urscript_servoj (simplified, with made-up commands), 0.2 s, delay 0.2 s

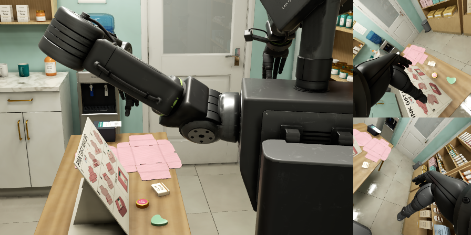R joints 156 10 -106 117 -67 69 -81, 343 57 516, 0 0 -100, 100 0 0, 81, tips 13 -10 103, 18 89 104, 3 90 105, -11 90 102, -24 88 86. L joints 35 131 -41 126 113 -36 9, 361 440 414, 0 0 -100, -100 0 0, 81, tips 13 10 103, 18 -89 104, 3 -90 105, -11 -90 102, -24 -88 86. Torso joints 888. Base. Camera -739 168 768, 94 12 -32, 13 -99 1
right: servoj([2.7232, 0.1728, -1.8428, 2.0351, -1.1767, 1.2112, -1.4214])
right: rq_move(0)
right: set_thumb([0.013, -0.010, 0.103])
right: set_index([0.018, 0.089, 0.104])
right: set_middle([0.003, 0.090, 0.105])
right: set_ring([-0.011, 0.090, 0.102])
right: set_little([-0.024, 0.088, 0.086])
left: servoj([0.6077, 2.2947, -0.7146, 2.2054, 1.9656, -0.6267, 0.1625])
left: rq_move(0)
left: set_thumb([0.013, 0.010, 0.103])
left: set_index([0.018, -0.089, 0.104])
left: set_middle([0.003, -0.090, 0.105])
left: set_ring([-0.011, -0.090, 0.102])
left: set_little([-0.024, -0.088, 0.086])
set_torso([0.888])
set_base([0.000, 0.000, 0.0000])

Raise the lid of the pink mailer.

right: servoj([2.7211, 0.1800, -1.8462, 2.0380, -1.1795, 1.2096, -1.4249])
left: servoj([0.5987, 2.2949, -0.7034, 2.2072, 1.9617, -0.6265, 0.1729])
set_base([0.032, -0.017, 0.0380])
